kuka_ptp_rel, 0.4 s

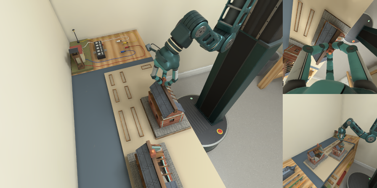R joints -11 6 125 -13 -90 -166, 448 43 218, 5 -1 -100, -99 14 -5, 14, tips 0 -13 152, 14 8 152, -14 8 152. Torso joints 799. Base. Camera 707 403 705, -24 -55 -80, -90 44 -4

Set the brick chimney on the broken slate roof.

PTP_REL {A1 -0.11, A2 -0.82, A3 -0.97, A4 -0.08, A5 1.74, A6 0.48}
GRIP(0.0)
